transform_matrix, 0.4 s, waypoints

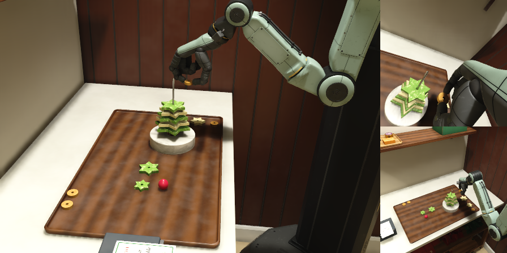R 342 -374 185, 8 2 -100, 28 -96 0, 11, tips 22 35 128, 23 77 130, 8 53 85, -13 49 75. Base. Camera 1125 385 624, -64 -61 -47, -70 71 4
matrix: 0.957 0.278 0.076 0.342 0.278 -0.960 0.020 -0.374 0.079 0.002 -0.997 0.185; gripper: 0.011; thumb: 0.022 0.035 0.128; index: 0.023 0.077 0.130; middle: 0.008 0.053 0.085; ring: -0.013 0.049 0.075
base: 0.000 0.000 0.000

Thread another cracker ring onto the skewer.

matrix: 0.837 0.543 0.074 0.369 0.541 -0.840 0.047 -0.379 0.087 0.000 -0.996 0.225; gripper: 0.010; thumb: 0.022 0.034 0.128; index: 0.023 0.075 0.130; middle: 0.008 0.053 0.086
